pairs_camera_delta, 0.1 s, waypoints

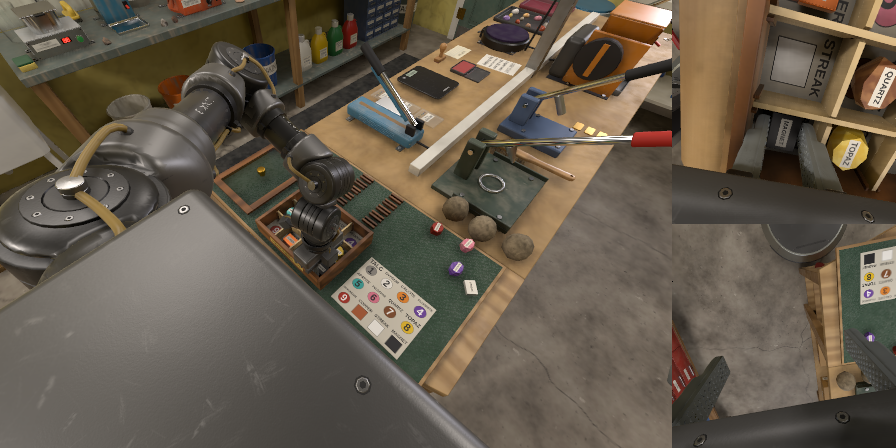R 340 160 219, 0 57 82, -74 -55 38, 110. L -38 106 719, 0 57 82, 70 -58 41, 28. Base. Head 42 55. Camera 687, 0 -57 -82

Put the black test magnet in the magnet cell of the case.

R: position x=+0 y=+0 z=+0 | L: position x=+0 y=-2 z=-2 rotation rx=+0.0 ry=+0.0 rz=+0.0 | base forward=+0 left=+0 turn_left=+0.0 | head pan=-0.5 tilt=-0.2
